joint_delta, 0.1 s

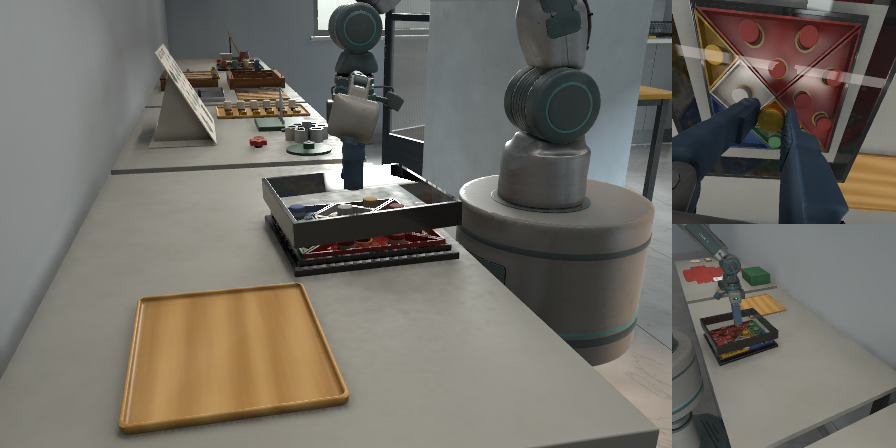R joints 13 7 135 1 38 7, 372 -77 110, 0 1 -100, 35 94 1, 31. Torso joints 106. Base. Camera 819 847 394, -39 -86 -33, -91 41 0

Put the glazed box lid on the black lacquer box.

R501500505497486496490 B500500500
